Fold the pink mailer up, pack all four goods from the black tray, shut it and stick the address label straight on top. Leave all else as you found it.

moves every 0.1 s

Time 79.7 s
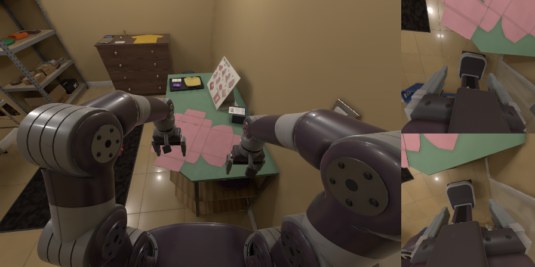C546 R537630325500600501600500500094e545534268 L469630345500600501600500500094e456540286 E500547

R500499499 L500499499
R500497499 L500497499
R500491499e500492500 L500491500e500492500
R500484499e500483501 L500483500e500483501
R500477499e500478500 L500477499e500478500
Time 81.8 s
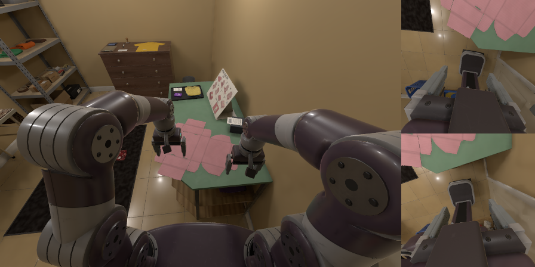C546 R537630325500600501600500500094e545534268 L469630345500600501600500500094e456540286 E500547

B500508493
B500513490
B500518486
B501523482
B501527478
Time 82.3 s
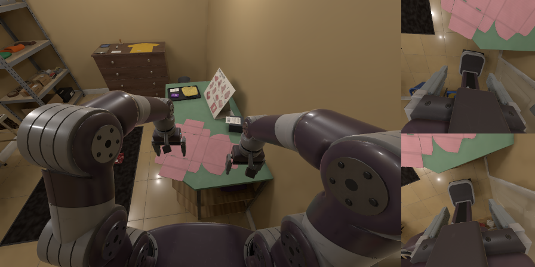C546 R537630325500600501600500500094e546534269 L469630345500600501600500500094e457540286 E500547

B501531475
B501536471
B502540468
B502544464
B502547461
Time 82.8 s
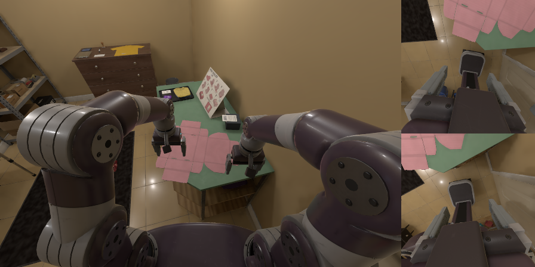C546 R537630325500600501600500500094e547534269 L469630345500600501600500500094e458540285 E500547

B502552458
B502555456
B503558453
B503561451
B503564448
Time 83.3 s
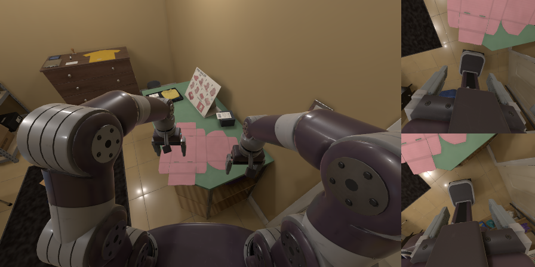C546 R537630325500600501600500500094e547534269 L469630345500600501600500500094e459540285 E500547

B504567446
B504569444
B504571443
B505572441
B505575440
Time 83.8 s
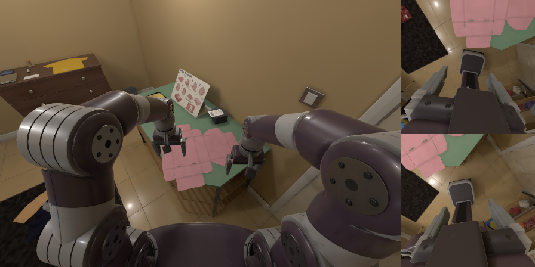C546 R537630325500600501600500500094e548534270 L469630345500600501600500500094e459540285 E500547

B505575439
B505577438
B505576438
B505577437
B505577437
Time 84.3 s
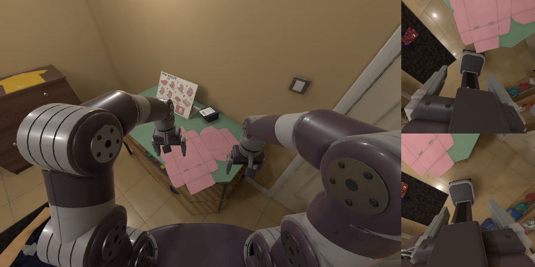C546 R537630325500600501600500500094e548534270 L469630345500600501600500500094e460540285 E500547

B504577438
B504576439
B505575440
B505573441
B505572441
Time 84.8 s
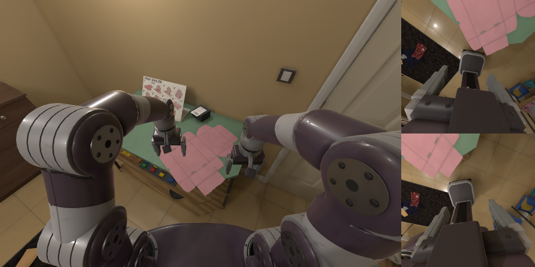C547 R536631324499600500600501499094e546535267 L468630344500600500600500500094e457540282 E500547

B506572440
B505569445
B503565449
B502563449
B503559452
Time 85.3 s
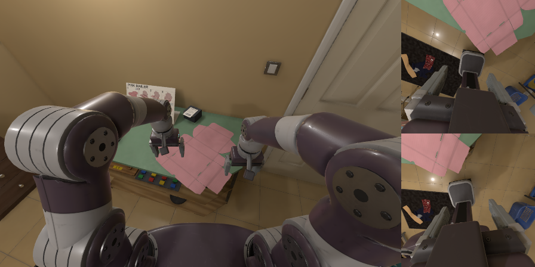C547 R535630323500600501600500500094e546534265 L467630343500600501600500500094e457539281 E500547

B503557454
B503553457
B502549460
B502546462
B502542466
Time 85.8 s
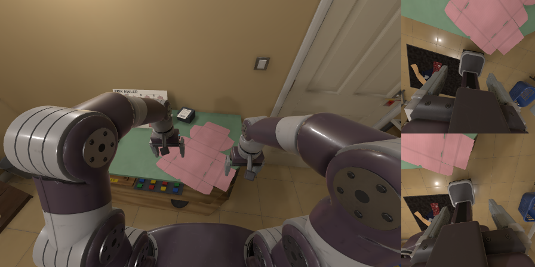C547 R536630322500600501600500500094e547535262 L468630342501600501600499500094e458540278 E500547

B502540468
B501535472
B500529476
B500524480
B500520484
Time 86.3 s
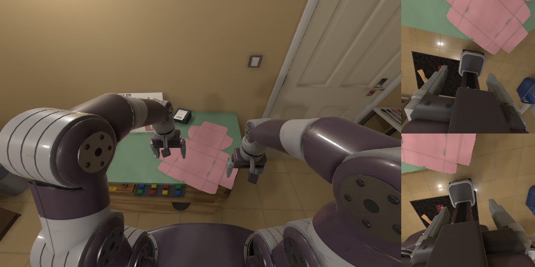C547 R537630320500600501600500500094e545534259 L469629340500600501600500500094e456539277 E500547

B501516488
B501511491
B500506495
hold
hold
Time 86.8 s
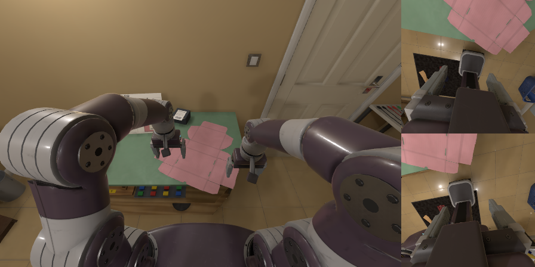C547 R537630320500600501600500500094e546534258 L469630340500600501600500500094e456539276 E500547

hold
hold
hold
hold
hold
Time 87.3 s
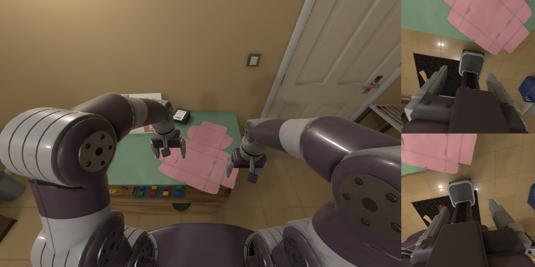C547 R537631320500600501600500500094e546534258 L469630340500600501600500500094e456539276 E500547

hold
hold
hold
R500501498 E500505
R500501498 L500501498 E499519
E499532
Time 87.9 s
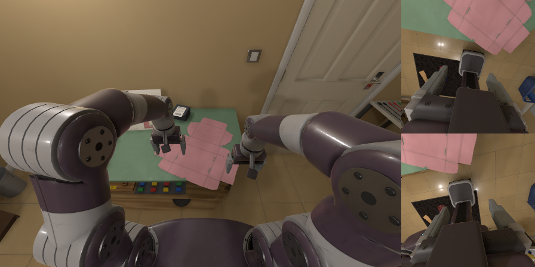C548 R537630320500600501600500500094e545534259 L469630340500600501600500500094e456539277 E500548

E499533
hold
hold
hold
hold
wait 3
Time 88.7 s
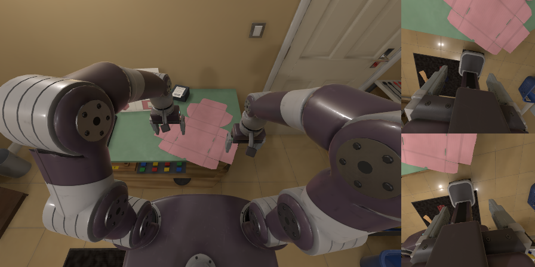C555 R537628322500600501600500500094e545532261 L468628342500600501600500500094e456537278 E500554

R494524501504498505460 L502520512502503500494
R488547503509497510460 L504539525505506499500
R487557505511497513460 L505549533506507499500
R487554505511497513460 L504547533506507499500
R490550503511497511460 L504544529506507499500
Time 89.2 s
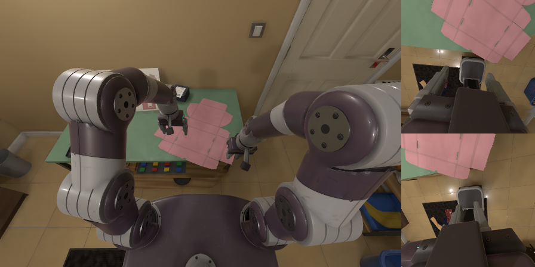C555 R531650324483598513598517506013e544535274 L470645354502600507600499491088e458544294 E500554

R492546501510497509486 L504540525506506498500
R492545500510497509500 L504538524506506498500
R490548501511497510500 L504540527507507499500
R489550503511497511500e506556524 L505544529507507499500e503526530
R489551504512497512500 L505546531507507499500
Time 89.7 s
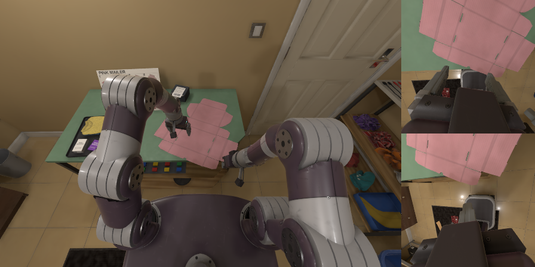C555 R526676326465590526593532515000e546560282 L473666370505599516598498479088e461558312 E500554

R489550507514497512500e508559534 L505547533506507499500e503532529
R489550507514497512500 L505548533506507499500
R489554501512497511500 L505548533507507498500
R489552502512497511500e513570547 L505547531507507498500e500539521
R491546501510498510500 L504544527506507499500
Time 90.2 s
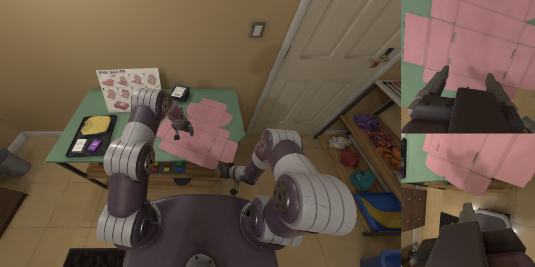C555 R519703330445573540583547530000e551592299 L476691387510596524594499466088e463580327 E500554

R496526499506499506500e507540520 L503541521505505499500
R499508497 L502538512504503499500
L500532504
L499526499
L499516498
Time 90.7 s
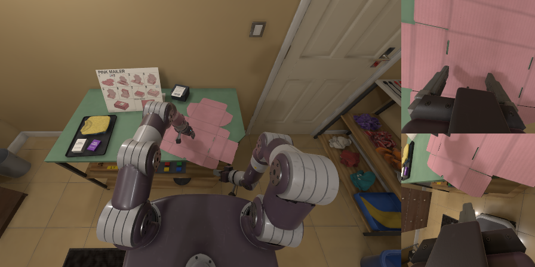C555 R518709330441568543580549533000e554601303 L477709394512595528592500461088e463598333 E500554

hold
hold
hold
hold
hold
R499501497 L500500498
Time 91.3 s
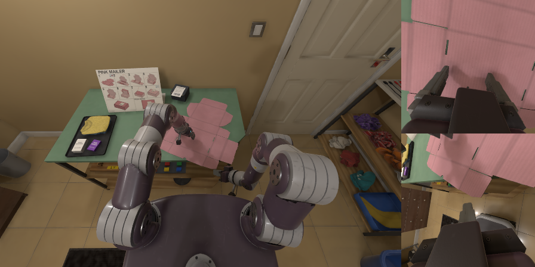C555 R518709330441568543580549533000e553601303 L477710394512595528592500462088e463599333 E500554

hold
hold
hold
L500502497
L501507498501500501500
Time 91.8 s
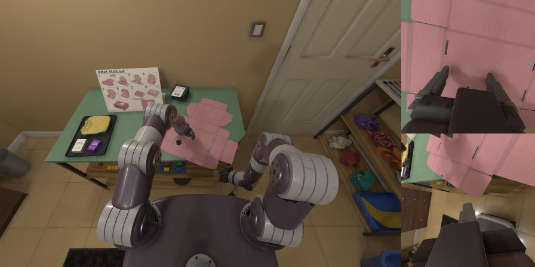C555 R518709329441568543580549533000e553601303 L477711394512595528592500462088e463599333 E500554

L502511499501500502500
L502511499
L500510498
L499509498501500500500
hold
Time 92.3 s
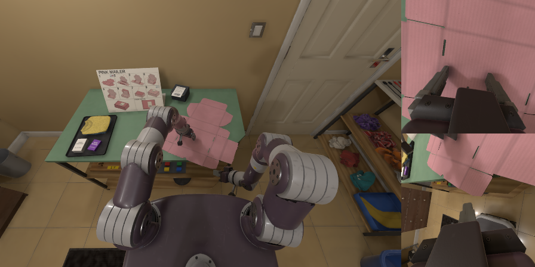C555 R518709330441568543580549533000e553601304 L478714396511595529592501461088e464603335 E500554

L499508498
hold
R500500499
L499507496501499502500
L501507493500497502500
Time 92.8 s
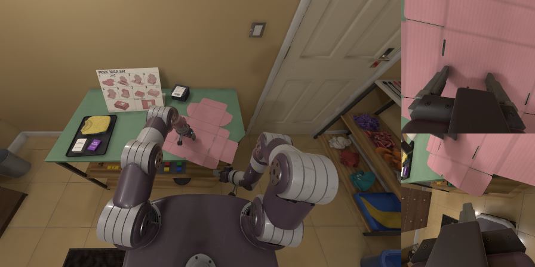C555 R518709330441568543580549533000e554601304 L478714395511595528592501462087e464603335 E500554

L502508489498495502500
L503508486497494502500
L504508485497494502500
L504508483497495502500
L503508484496495502500
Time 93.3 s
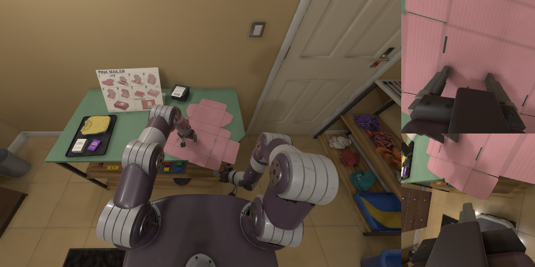C555 R518709330441568543580549533000e553601303 L480714391508596525596500471087e466601334 E500554

L502508485496494502500
L503508484496494502500
L504508484496495502500
L503508484495495502500
L502508485495494502500
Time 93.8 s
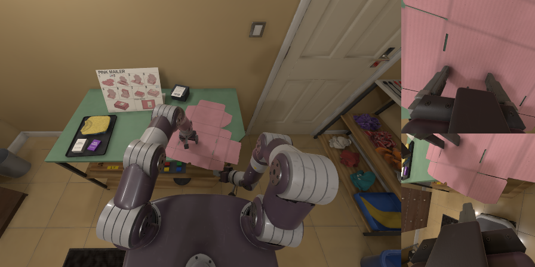C555 R518709330441568543580549533000e553601304 L481714386504598520598500480087e469600333 E500554

L502508485496494502500
L503508484496495502500
L504507484496495502500
L503507484496495502500
L503507485496495502500
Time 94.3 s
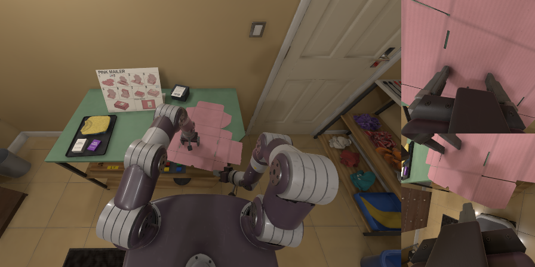C555 R518709330441568543580549533000e553601303 L484715380501599514600500491088e472599332 E500554

L503506485496494502500
L503506485496494502500
L503506485496495502500
L502506486496496502500
hold
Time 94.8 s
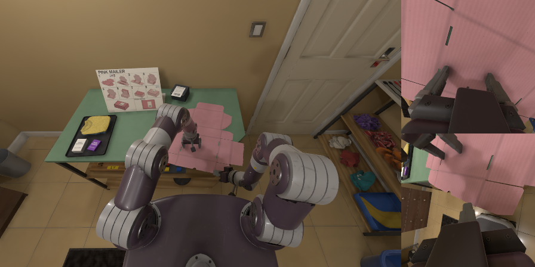C555 R518709330441568543580549533000e553601303 L485715375500600508600500501087e474598331 E500554

L499506493498499502500
L499506494
hold
hold
L500507495500501500500
L500508495500501499500
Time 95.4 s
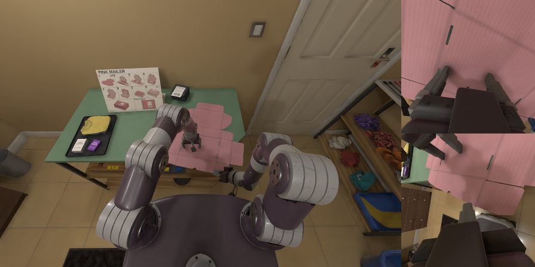C555 R518709330441568543580549533000e553601303 L485715375500600508600500501087e474599331 E500554

hold
L499509495499500500500
L500509494499497500500
L500509493499495500500
L500509492500493500500
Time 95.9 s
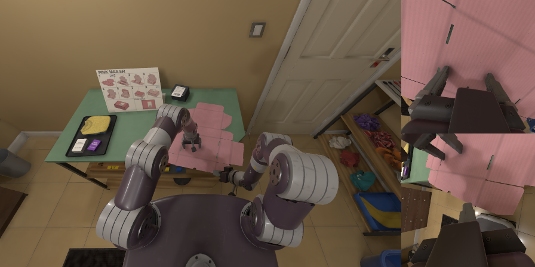C555 R518709330441568543580549533000e553601304 L486715375500600508600500503087e474599332 E500554

L500509491500492500500
L500509491499492500500
L501509491499492500500
L500509492499492500500
L500509491499492500500
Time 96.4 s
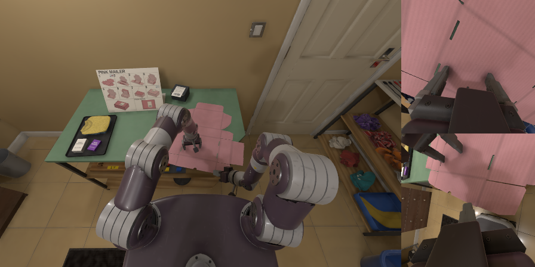C555 R518709330441568543580549533000e554601304 L486715374499600508599499515087e475598331 E500554

L500509491499492500500
L500509492500493500500
L500509493500495500500
hold
hold
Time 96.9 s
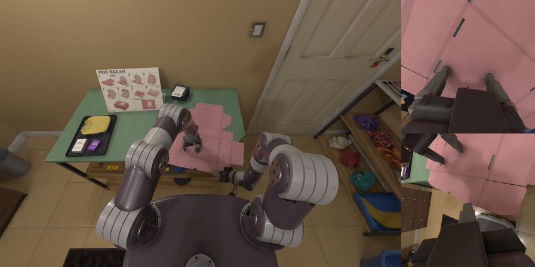C555 R518709330441568543580549533000e553601304 L486715373499600508597499522087e475598331 E500554

R492503496e491504507 L499502495499500500500
R485505493e483507510 L499497496499503500500
R481506490e479508511 L499496501499508500500
R482505490e479507505 L499496504500513500500
R488503494 L499498504500517500500
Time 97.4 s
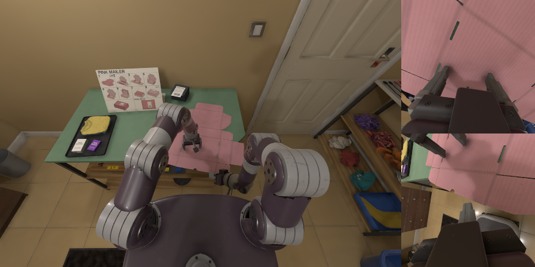C555 R511711326441568543581549533000e546603304 L486714373499600507599500511088e474597330 E500554

R495501497 L499499504499517500500
L500500504499517500500
L500500504500516499500
L499499502500510500500
L499500500500503500500
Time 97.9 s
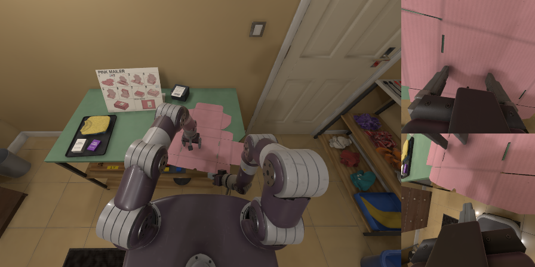C555 R510711326441568543580549533000e545603304 L486713376501600506599500483088e473598331 E500554

hold
hold
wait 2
L499500497
L499500496
hold
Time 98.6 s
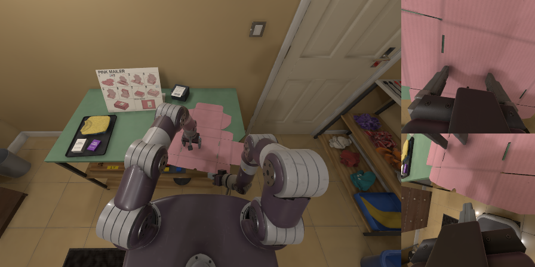C555 R510711326441568543580549533000e545603304 L486713375501600506599500483088e473598331 E500554

hold
hold
L500503499
L500507501501501500500
L500509501
L500508500
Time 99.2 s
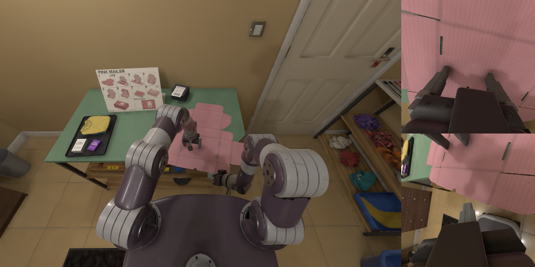C555 R510711326441568543580549533000e545604304 L486715376501600506598500482088e473600332 E500554

L500509499
hold
hold
hold
L498508498501499500500
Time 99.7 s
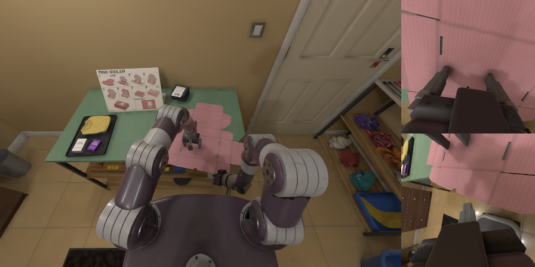C555 R510712327440568543580549533000e545604305 L486715377501600506598500482088e473600333 E500554

L494508495501497500500
L490508492501495500500
L488508489500493500500
L487509487500493501500
L488509487500494501500
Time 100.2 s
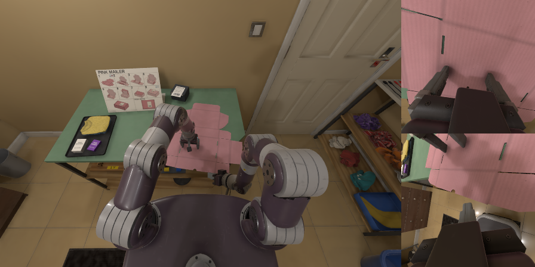C555 R510712327440568543580550533000e545604305 L483715375501600507599500489088e471598332 E500554

L488509487499494500500
L487509487499494501500
L487509487499494501500
L488509487500494501500
L490509489500495501500
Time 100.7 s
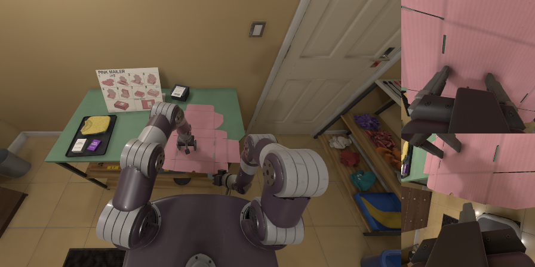C555 R510711327440568543580550533000e545604305 L478715371500600507600500499088e469596332 E500554

hold
hold
hold
R495515495498506496500
R493529493497510493500
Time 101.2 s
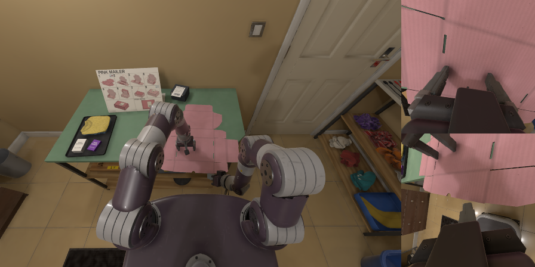C555 R509716326445570545584547528000e542605304 L477715371500600508600500501088e468596332 E500554

R494532499498508495500
R498527508501503499500
R500517512502500500500
R500507509502499500500 L497509494499499501500
R500499506e502502510
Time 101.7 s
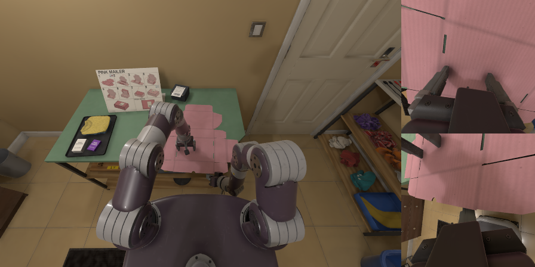C555 R508725330448570548585546526000e537615305 L477715371500600507600500501088e468596332 E500554

R499494503e501496510
R499491502
R499488501
R499484503
R498480504
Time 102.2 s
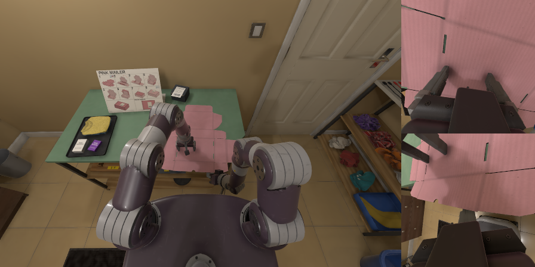C555 R509720331448571548586545525000e538611306 L477716371500600507600500501088e468597332 E500554

R498477507499500500500
R498476509498500500500
R498476512496501500500
R498478514494501500500
R498481517493500499500
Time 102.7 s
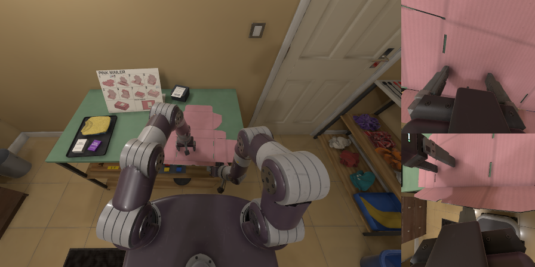C555 R509708336449575543586547520000e538597306 L477716371500600507600500501088e468597332 E500554

R499484519493500499500
R499487521493501499500
R500490521493501499500
R500493523494501499500
R500496524496501499500
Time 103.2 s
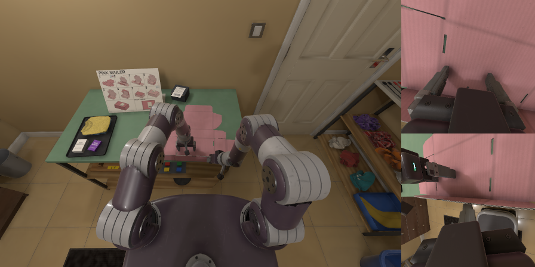C555 R509703347451581533587547513000e539588311 L477716371500600507600500501088e468597332 E500554

R500501525498500499500
R500505524
R501508522
R501509520
R500507512
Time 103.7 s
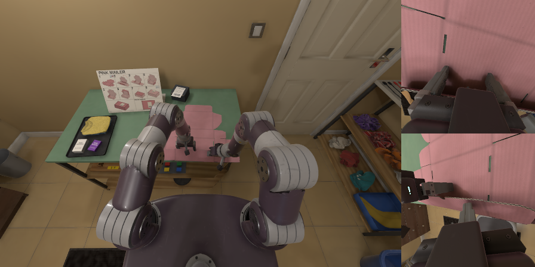C555 R510706357452582531587547513000e540591317 L477716371500600507600500502088e468597332 E500554

R499501502
R498493488501501500500
R498488475
R498492465503500501500
R499501463505499501500
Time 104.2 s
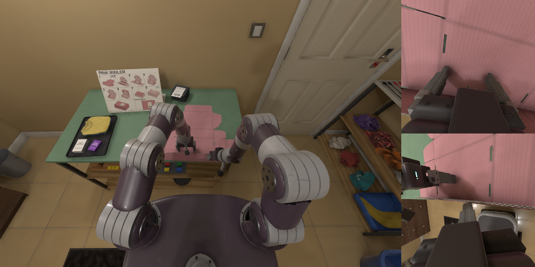C555 R510702350452581534587547513000e540588311 L477716371500600507600500502088e469597332 E500554

R506509466508499501500
R515513471508499501500
R522513480501502500500
R525512489493505498500
R525512493488506497500
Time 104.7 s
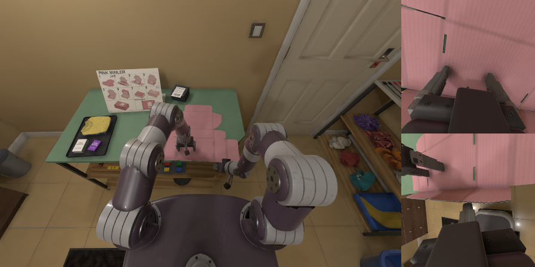C555 R520708337453580537588546512000e546593307 L477716371500600507600500502088e468597332 E500554

R525512494488506496500
R526511493488507496500
R524510493488506496500
R515507495492504497500
hold
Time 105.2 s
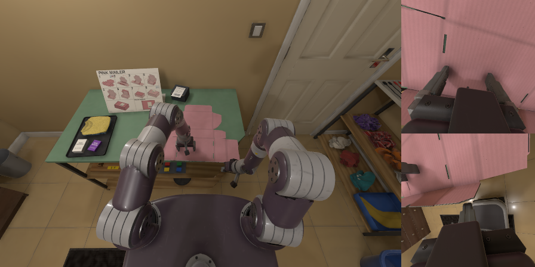C555 R531713335460588526590542495000e553593311 L477716371500600507600500502088e468597332 E500554

hold
R499500499
R500499501
R506495512496497501500
R512490523492495501500
